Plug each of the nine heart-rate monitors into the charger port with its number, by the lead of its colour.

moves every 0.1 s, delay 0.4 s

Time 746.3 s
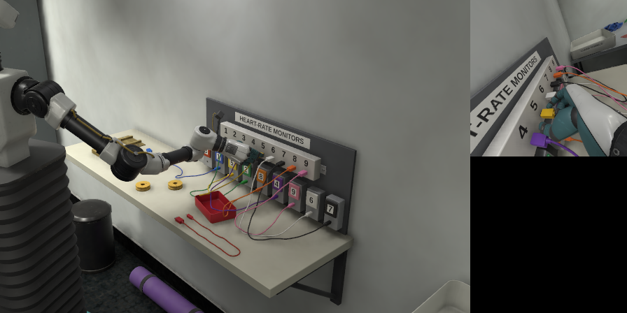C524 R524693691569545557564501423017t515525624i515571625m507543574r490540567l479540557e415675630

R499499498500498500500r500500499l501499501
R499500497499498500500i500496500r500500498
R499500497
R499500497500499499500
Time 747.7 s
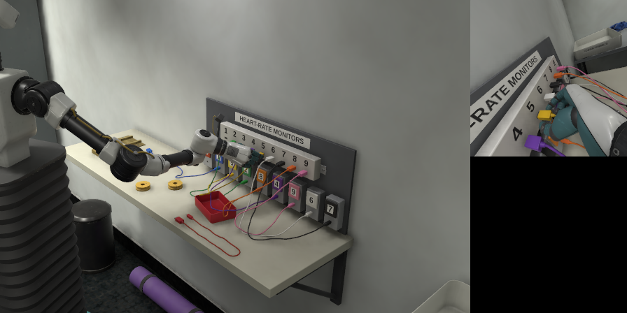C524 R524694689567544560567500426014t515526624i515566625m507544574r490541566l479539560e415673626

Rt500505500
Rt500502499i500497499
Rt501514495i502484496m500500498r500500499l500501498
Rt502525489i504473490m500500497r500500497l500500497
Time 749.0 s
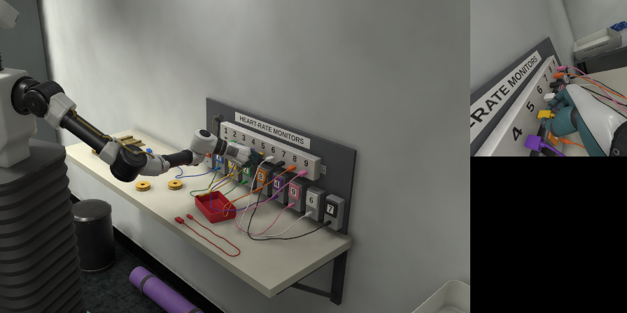C524 R524694689567544560567500426003t515535624i515563625m507544569r490540561l479539555e415673626

R502498503501503501500
R503498504501504501500
R503497506501504500500t504531486m500501498r500501499l500501499
R504496507501503500500
R504497507500502500500
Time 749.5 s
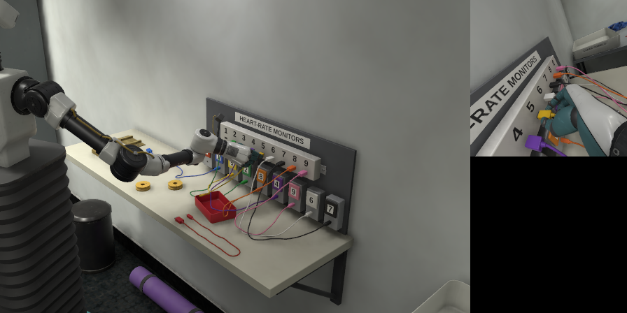C524 R524694689567545559566501425003t515536624i515563625m507544564r490541557l478541552e415674627

R504499507500502500500
R503502507
R504503507
R504502507501500500500
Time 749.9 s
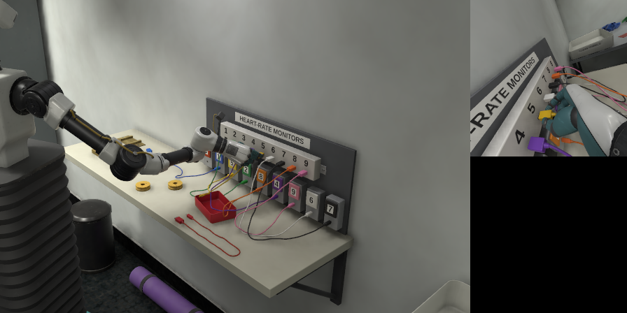C524 R525693690570544556562502422003t512536624i515563625m507545562r490542556l478542551e415675631

R504499506
R505497506
R506496506500500500500
R506496506500501500500
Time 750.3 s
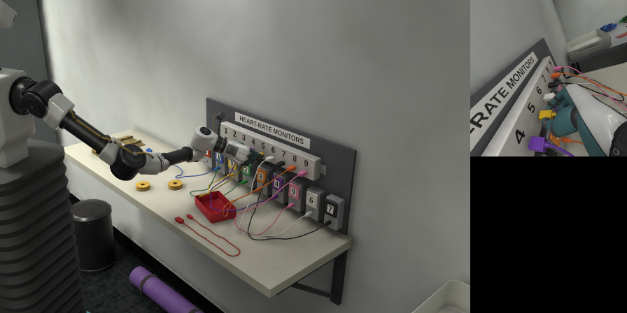C524 R525694690571545555561502420003t513536623i515563625m507545562r490542556l478542551e414676634

R506499506
R506502506
R506503506
hold
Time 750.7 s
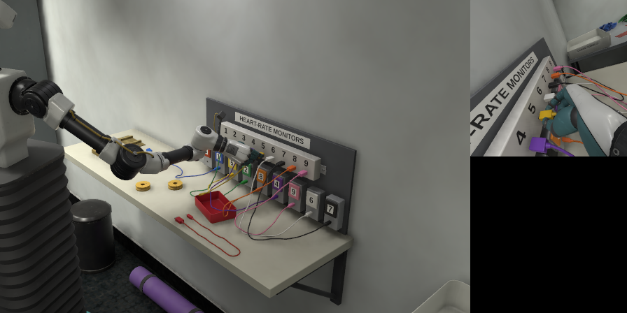C524 R525693690570545555560503420003t511536623i515563625m507545562r490542556l478542551e415676634

R505500507
R505499507
hold
R505499507
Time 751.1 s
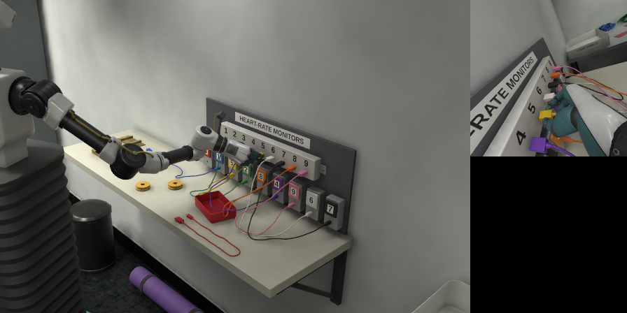C524 R525694690571545554560503420003t512536623i515563625m507545562r490542556l478542551e415676635

hold
hold
R505498507
R505497507
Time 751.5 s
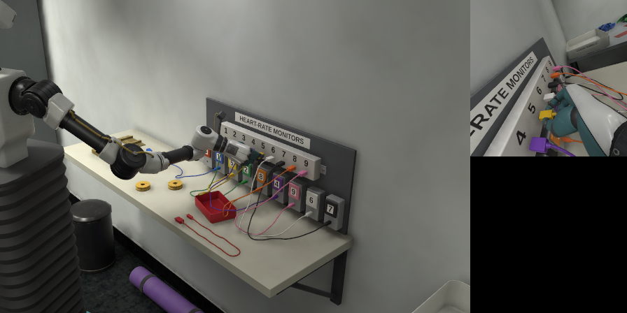C524 R525694690571545554560503420003t512536623i515563625m507545562r490542556l478542551e415676635

R505498507500500499500
R505500507
R505502507
R505503507
R506501507
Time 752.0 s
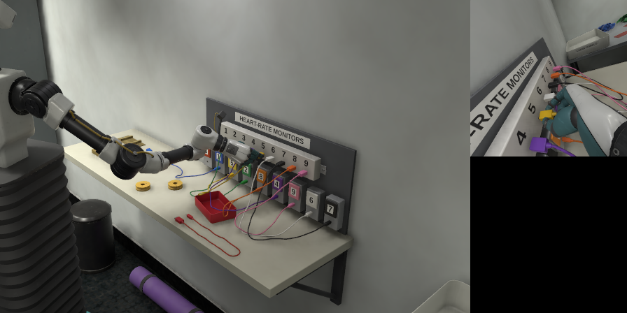C524 R525693690571545554560503420003t511536623i515563625m507545562r490542556l478542551e415676635

R506499507
R506497506
R507496506
R507498505
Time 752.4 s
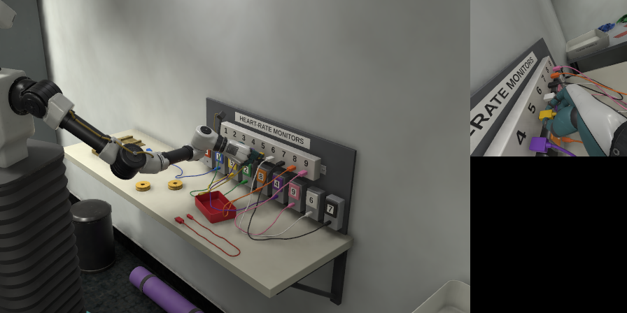C524 R525694690571545554559503420003t512536623i515564625m507545562r490542556l478542551e414676635

R507500505
R507502505500500499500
R507503505
R506501506
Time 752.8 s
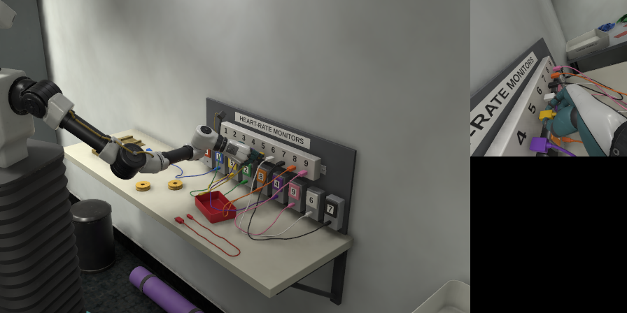C524 R525693690571545554559503420003t512536623i515563625m507545562r490542556l478542551e415676635

R506499506
hold
R506499506
hold
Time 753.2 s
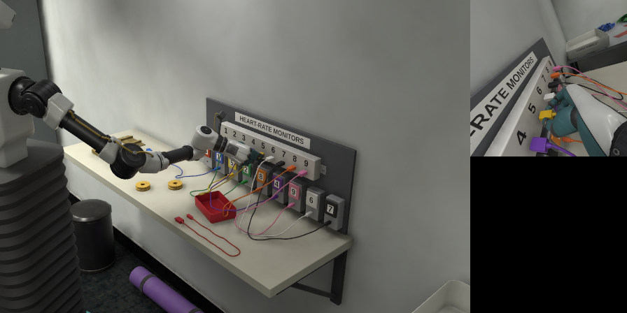C524 R525694690571545554559503420003t512536623i515563625m507545562r490542556l478542551e415676636

hold
R506498506
R506497506
R505498507
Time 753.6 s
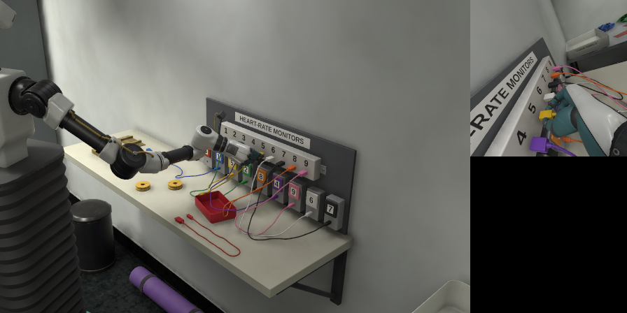C524 R525694690571545554559503420003t512536623i515563625m507545562r490542556l478542551e415676635

R505500507
R505502507
R505503507
R506501506
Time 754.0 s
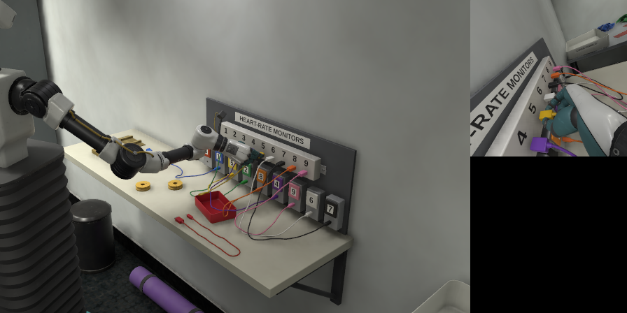C524 R525693690571545554559503419003t512536623i515563625m507545562r490542556l478542551e415676635

R507499506
R507498505
R507497505
R507498505
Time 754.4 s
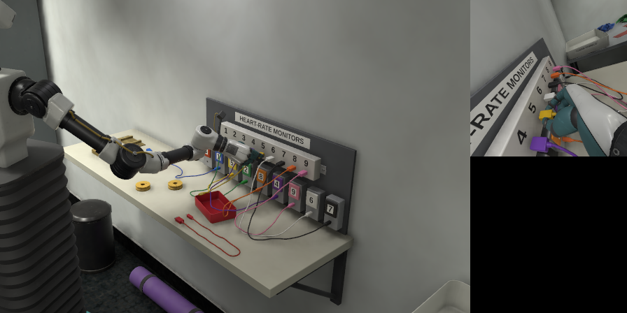C524 R525694690571545554559503419003t512536623i515563625m507545562r490542556l478542551e414677636

R507501505
R507503505
R507504505
R507502505
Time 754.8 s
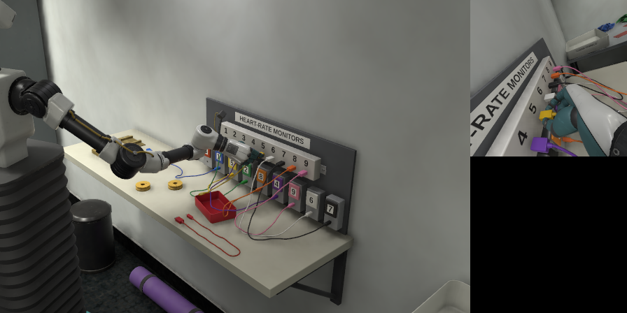C524 R525693690571545554559503419003t512536623i515563625m507545562r490542556l478542551e415676636

R506500506
hold
hold
R504500502500497499500
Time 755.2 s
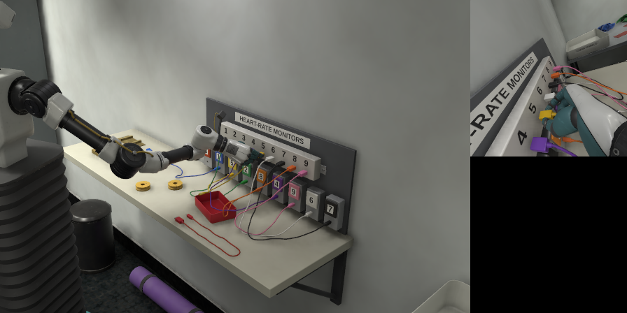C524 R525694690571545554559503420003t512536623i515563625m507545562r490542556l478542551e415676636

R502500499499494498500
R501501497498492498500
R499500497498493498500
R498500498
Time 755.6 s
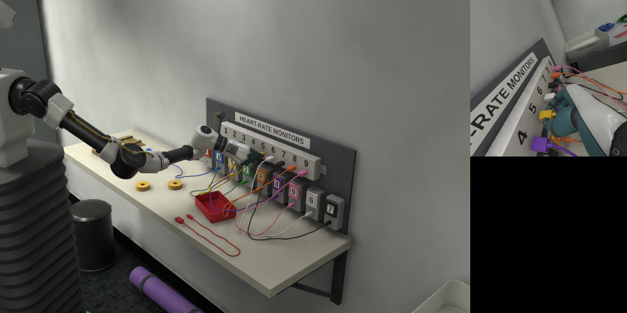C524 R525693690571545554559503420003t512536623i515563625m507545562r490542556l478542551e415676636

R497499498
hold
R498499499
hold
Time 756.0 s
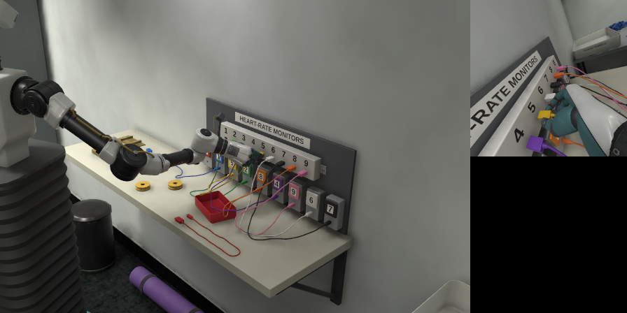C524 R525694690567545560567500426004t515535624i515562625m507545562r490542556l478542551e416674628

hold
R499499499t504531486i506471487r499501500
R500498500t503522491i504479492m500500502r500500501l500499501
R499497499498500502500t501504497i501495498m499499504r500499506l501499503
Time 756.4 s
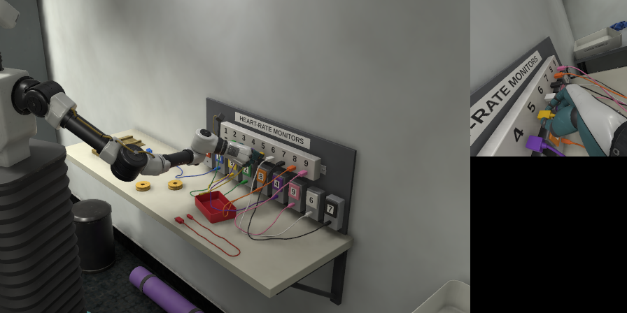C524 R525694690567544560567500426004t515535624i515562625m507545562r490542556l478542551e416673626

R499495499496500504500t500492500i500506501m499499510r500497506l501498507
R499493499495500505500t499490500i499508500m500499506r500499507l501499505
R498492499495500505500t499491501i499508501
R497492499495500505500t500495500i499503500m500500502r500501503l500500502
